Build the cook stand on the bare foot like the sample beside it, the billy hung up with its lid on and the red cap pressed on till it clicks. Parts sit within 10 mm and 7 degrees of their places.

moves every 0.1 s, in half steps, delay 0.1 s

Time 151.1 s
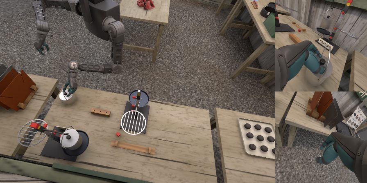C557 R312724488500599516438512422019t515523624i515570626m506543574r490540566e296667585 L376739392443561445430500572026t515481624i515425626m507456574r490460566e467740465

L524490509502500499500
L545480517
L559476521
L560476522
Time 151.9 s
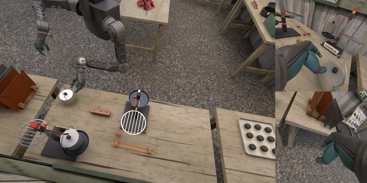C557 R312724488500599515438512422019t515523624i515570626m506543574r490540566e296667585 L393732398443562446431499572026t515481624i515425626m507456574r490460566e481741469

L498500501
hold
hold
Lt500507501i500491499m499499505r500500501
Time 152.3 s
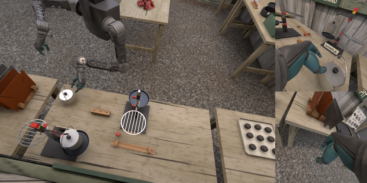C557 R312724488500599516438512422019t515523624i515570626m506543574r490540566e296667585 L392732398443562446431499572026t515481624i515425626m507456574r490460566e481741469

Lt499524500i501477497m498488524r499498515
Lt499540493i503460490m497454540r498475542
Lt500542485i506458483m498424528r497439545
Lt499530484i505472486m500429506r499414518
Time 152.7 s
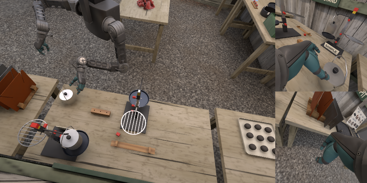C557 R312724488500599516438512422019t515523624i515570626m506543574r490540566e296667585 L392732398443562446431499572096t514521619i518384616m503411616r488434610e481741469

Lt500515487i503486490
Lt501506493i501495496m500486494
Lm500496498r500492495
L500500500500502500500t501496504i500505505m500505505r500506505
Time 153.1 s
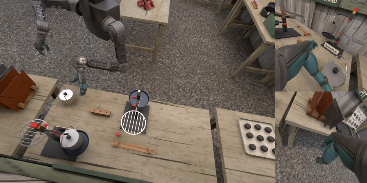C557 R312724488500599516438512422019t515523624i515570626m506543574r490540566e296667585 L392732398443562446431499572096t515536606i521371607m504370608r488370606e481741469

L499500498505508497500t500488510i500512510m500511510r500512510
L495502496510516494500m500512510r500511509
L493500492516522492500t500491506i500505504m500506504r500506504
L491500493520526490500t500497502m500501500
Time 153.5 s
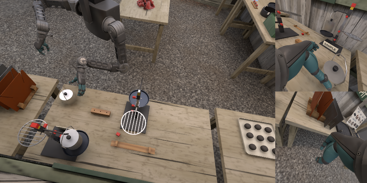C557 R312724488500599516438512422019t515523624i515570626m506543574r490540566e296667585 L391732398440568457439496579096t515524616i521382616m504382619r488382615e482740467

L491500493522528489500t500500499i500504502m500503501
L491502493521530492500t500506496i500503502m500502501
L491500493522532494500t500500501e508486467
L494500494520532495500t500492504i500503501m500501500
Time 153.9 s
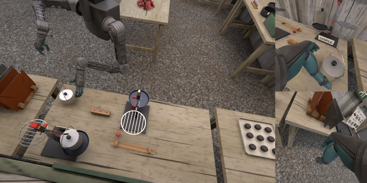C557 R312724488500599516438512422019t515523624i515570626m506543574r490540566e296667585 L389733398438576482457486589096t515526615i521384618m504384619r488383615e482737461

L494498494519532496500t500480507i500510503m500506501
L493500497518532499500t500500499i500499500m500500501
L493498497516534504500t500498501i500500501m500500501
L495496496515534510500t500489503i500506502m500503501
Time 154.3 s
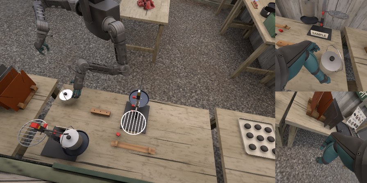C557 R312724488500599516438512422019t515523624i515570626m506543574r490540566e296667585 L388732398437577508480474595096t515517619i521387619m504385620r488383615e484735456

L500496496513532513500t500505498i500498499m500498499
L501498495510532517500m500497499
L504500491508530521500
L505500485505528525500
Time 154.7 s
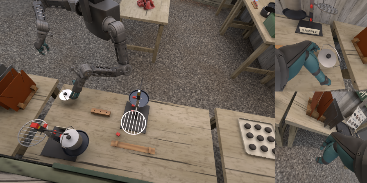C557 R312724488500599515438512422019t515523624i515570626m506543574r490540566e296667585 L388731397433568530507466594096t515521618i521385618m504384619r488383615e488734455

L509502483502524527500
L512502481497520530500
L516504476494516534500
L522504471493512535500
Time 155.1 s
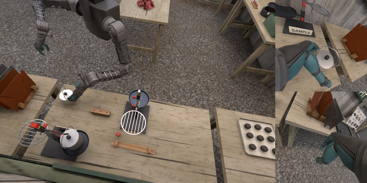C557 R312724488500599515438512422019t515523624i515570626m506543574r490540566e296667585 L390731393425552541530472591096t515522617i521385618m504384619r488383615e492734458

L528506465490508534500
L531506463488506535500
L531512463487502536500
L526522466487500533500
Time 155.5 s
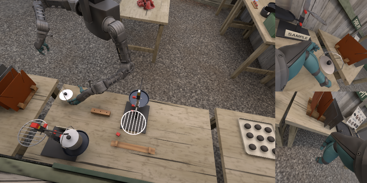C557 R312724488500599515438512422019t515523624i515570626m506543574r490540566e296667585 L396732385415534541539489591096t515522617i521385618m504384619r488383615e492736464

L513546478489500525500
L497564490492500519500
L488562500
L486546504
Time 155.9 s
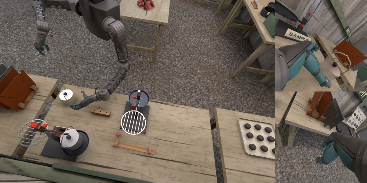C557 R312724488500599516438512422019t515523624i515570626m506543574r490540566e296667585 L397742382411524539540500592096t515522617i521385618m504384619r488383615e487739467

L492524502
hold
hold
hold
L482504509
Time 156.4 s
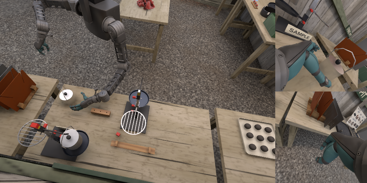C557 R312724488500599516438512422019t515523624i515570626m506543574r490540566e296667585 L395746383411524539540500592096t515522617i521385618m504384619r488383615e485740468

L463508515500502500500
L453508519
L455510518498502501500
L461510516
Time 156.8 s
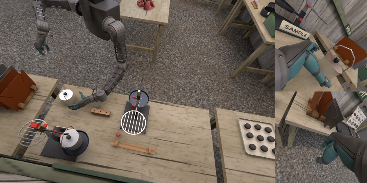C557 R312724488500599516438512422019t515523624i515570626m506543574r490540566e296667585 L388747386412524540541500591096t515522617i521385618m504384619r488383615e481740469

L464510517500502500500
L465508516
L466508513e493502500
L469508514e503498493
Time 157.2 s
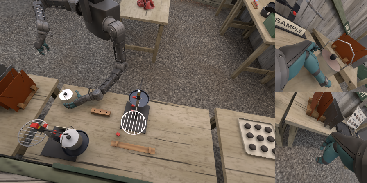C557 R312724488500599516438512422019t515523624i515570626m506543574r490540566e296667585 L381749389412524541542500591096t515522617i521385618m504384619r488383615e478741470

L470510513e501498495
L472510512e491502501
L474508511
L482504509
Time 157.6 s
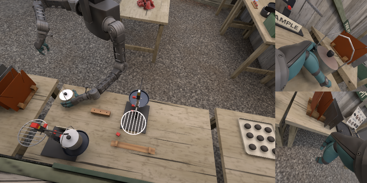C557 R312724488500599516438512422019t515523624i515570626m506543574r490540566e296667585 L373751392412524541542500591096t515522617i521385618m504384619r488383615e476741469

hold
hold
hold
Lt500496503i500504503m500504503r500505503
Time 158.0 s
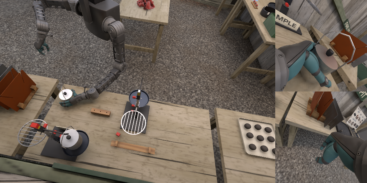C557 R312724488500599516438512422019t515523624i515570626m506543574r490540566e296667585 L372752393412524541542500591096t515522617i521385618m504384619r488383615e476741470

hold
Lt500497501i500501500m500505503r500505503
Lt500503498i500498499m500505503r500504503
Lm500505503r500504503
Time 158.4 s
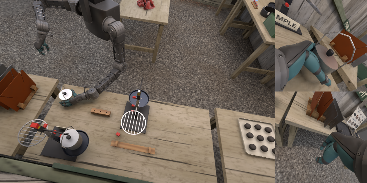C557 R312724488500599516438512422019t515523624i515570626m506543574r490540566e296667585 L372752393412524541542500591096t515519620i521388620m504388622r488388618e476741470

Lm500505502r500505502
Lm500506501r500506501
Lm500505500r500506500
Lm500505500r500506500
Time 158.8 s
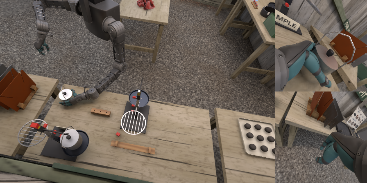C557 R312724488500599516438512422019t515523624i515570626m506543574r490540566e296667585 L372752393412524541542500591096t515523617i521385619m504396625r488395621e476741470

Lm500505500r500506500
Lm500505500r499506500
Lm500505500r499506500
Lm500505500r500506500
